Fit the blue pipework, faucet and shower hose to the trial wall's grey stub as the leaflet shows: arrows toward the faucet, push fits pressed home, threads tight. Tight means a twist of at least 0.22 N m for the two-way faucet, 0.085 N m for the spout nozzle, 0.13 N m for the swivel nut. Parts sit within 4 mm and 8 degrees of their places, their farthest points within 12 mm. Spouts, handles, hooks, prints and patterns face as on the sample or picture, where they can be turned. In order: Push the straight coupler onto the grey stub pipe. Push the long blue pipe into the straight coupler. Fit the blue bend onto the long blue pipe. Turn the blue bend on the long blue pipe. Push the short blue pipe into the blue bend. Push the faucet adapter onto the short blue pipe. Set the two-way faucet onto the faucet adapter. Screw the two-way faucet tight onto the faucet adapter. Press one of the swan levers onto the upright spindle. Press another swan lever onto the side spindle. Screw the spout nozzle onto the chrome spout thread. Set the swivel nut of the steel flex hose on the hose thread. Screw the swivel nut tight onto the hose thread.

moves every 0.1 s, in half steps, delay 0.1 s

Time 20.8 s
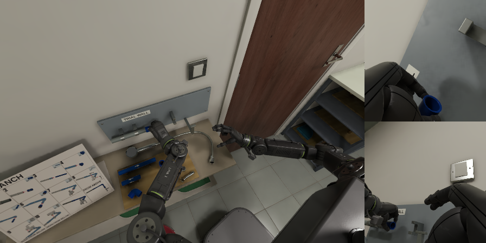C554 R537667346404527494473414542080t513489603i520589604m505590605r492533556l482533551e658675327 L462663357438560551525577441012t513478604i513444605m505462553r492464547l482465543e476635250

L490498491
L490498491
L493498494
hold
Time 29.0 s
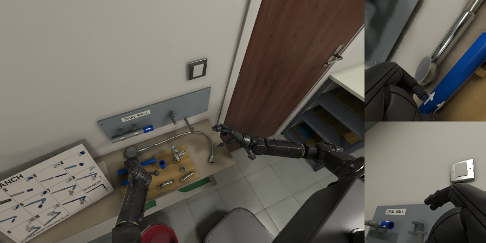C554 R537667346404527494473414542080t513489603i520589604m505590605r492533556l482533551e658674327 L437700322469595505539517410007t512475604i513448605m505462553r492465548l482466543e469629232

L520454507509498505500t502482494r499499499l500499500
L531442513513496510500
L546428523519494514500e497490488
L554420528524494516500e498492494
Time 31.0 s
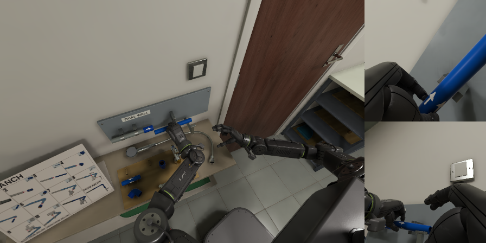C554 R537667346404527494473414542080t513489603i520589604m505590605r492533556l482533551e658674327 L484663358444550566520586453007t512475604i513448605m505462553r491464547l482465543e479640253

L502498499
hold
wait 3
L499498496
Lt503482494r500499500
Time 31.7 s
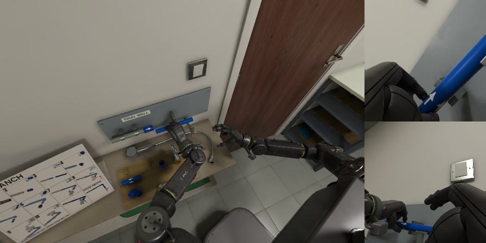C554 R537667346404527494473414542080t513489603i520589604m505590605r492533556l482533551e658674327 L484663359444549567520586454007t512475604i513448605m505462553r491464547l482465543e480640254

hold
hold
L500498500501502497500
L498500501502504495500
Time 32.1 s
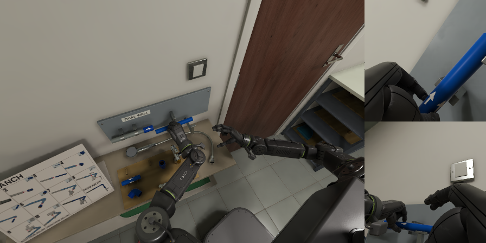C554 R537667346404527494473414542080t513489603i520589604m505590605r492533556l482533551e658674327 L484663359444549567520586454007t513475604i513448605m505462553r491464547l482465543e480640254

L495500509502508495500
L491500514502508495500
L487498522502506495500
L489498526
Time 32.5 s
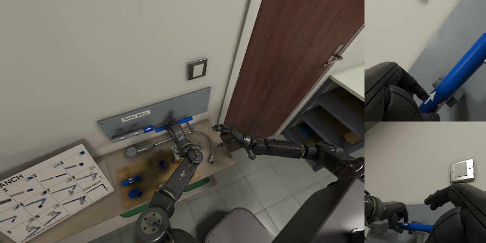C554 R537667346404527494473414542080t513489603i520589604m505590605r492533556l482533551e658674327 L483664361448549570521586454007t513475604i513448605m505462553r491464547l482465543e480640253

L492498523
L495498515
L496498506
hold
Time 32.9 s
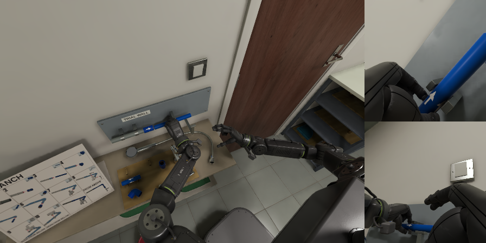C554 R537667346404527494473414542080t513489603i520589604m505590605r492533556l482533551e658674327 L482664365449550570521586454007t513475604i513448605m505462553r491464547l482465543e481641256

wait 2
L501498497501500502500
L499498498499500503500
L497498497499500503500
L494498496e498492501
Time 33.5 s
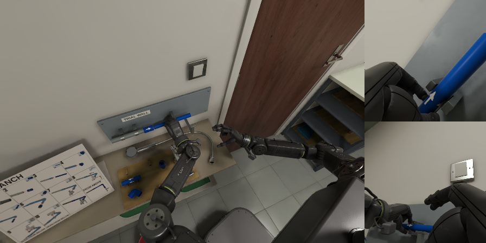C554 R537667346404527494473414542080t513489603i520589604m505590605r492533556l482533551e658674327 L481663366449549570521586454007t513475604i513448605m505462553r491464547l482465543e481641256

L491498493
L489498494
L489498494
L488498492
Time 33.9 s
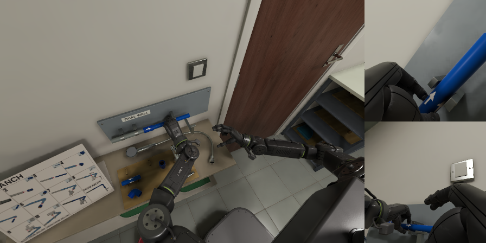C554 R537667346404527494473414542080t513489603i520589604m505590605r492533556l482533551e658674327 L480663365449549570520586454007t513475604i513448605m505462553r491464547l482465543e480640256

L488498492
L488498492
L491498493
L491498493
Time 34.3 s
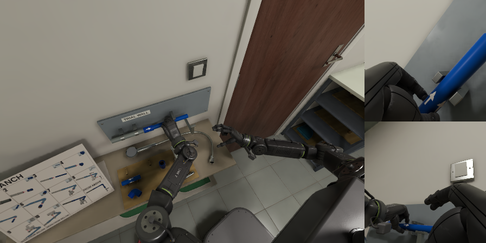C554 R537667346404527494473414542080t513489603i520589604m505590605r492533556l482533551e658674327 L478663364449549570520586454007t513475604i513448605m505462553r491464547l482465543e480640254

L491498493
L489498494
L491498493
hold
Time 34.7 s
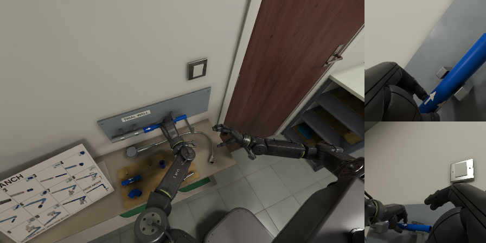C554 R537667346404527494473414542080t513489603i520589604m505590605r492533556l482533551e658674327 L476663363449550570520586454007t513475604i513448605m505462553r491464547l482465543e479639253

hold
hold
hold
L491500495t502473489i506528487
L486498491t504463480i508536478
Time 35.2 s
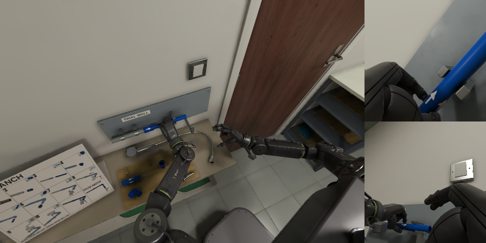C554 R537667346404527494473414542080t513489603i520589604m505590605r492533556l482533551e658674327 L476663363449550570520586454007t514475604i513448605m505462553r491464547l482465543e479639253

L478498489i508536477
L475498486t503462479
L473498485
L474496483t501464480i507534478e494494490
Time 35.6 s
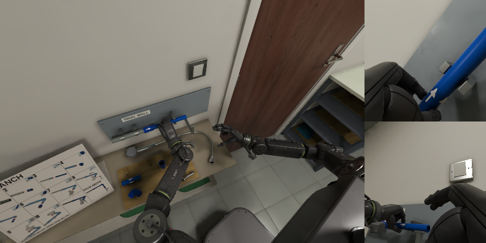C554 R537667346404527495473414543080t513489603i520589604m505590605r492533556l482533551e658675327 L474664363449550570520586453004t516473604i514451605m505462553r491464547l482465543e478639252

Le494492491
Lt501467481
L483492483
hold
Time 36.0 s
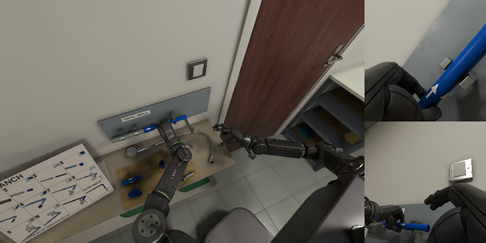C554 R538667347404527495473414543080t513489603i520589604m505590605r492533556l482533551e658675327 L473664363450550571519586453002t519471603i514451605m505462553r491464547l482465543e478639251

hold
L498492490t498474487i504527485
L509492494t499491497i501510496
L510492494t500501500i500499500
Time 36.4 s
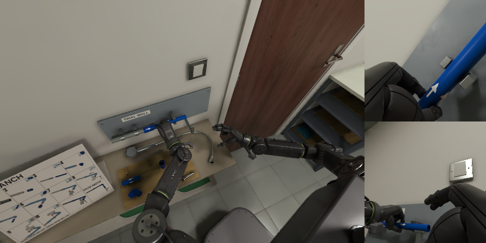C554 R537667346404527494473414542080t513489603i520589604m505590605r492533556l482533551e658675327 L473664363449550570519586453002t519471603i515451605m505462553r491464547l482465543e478639251

Lt500501500i500499500
Lt500500499i500500499
Lt500500499i500500499
Lt498504500i499496500m500500501r500501501l500501501
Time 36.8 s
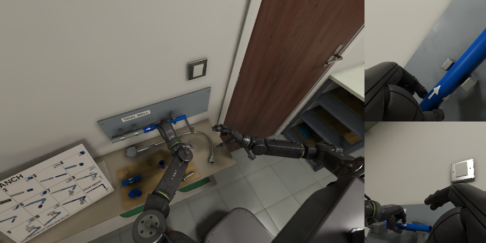C554 R537667346404527494473414542080t513489603i520589604m505590605r492533556l482533551e658674327 L473664362448550570520586454008t520475603i514447605m505462553r491464547l482465543e478639252

Lt495507501i499493500m500501505r500500503l500500502
Lt493508501i498492500m500500505r500501504l500501504
Lt495504501i499496500m500500505l500501502
L503498497m500500505r500502504l501502503
